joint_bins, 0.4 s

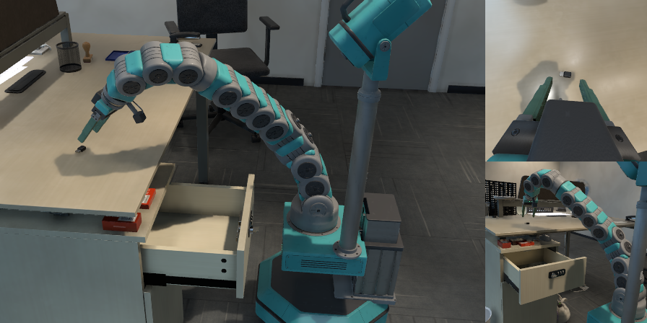R joints -5 12 -14 3 -3 33 42, 689 238 814, 59 -17 -79, -27 -96 0, 55. Torso joints 138. Camera 176 1465 1450, 7 -87 -49, -100 -9 2

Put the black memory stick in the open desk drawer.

131 131 126 131 124 123 136 166 128
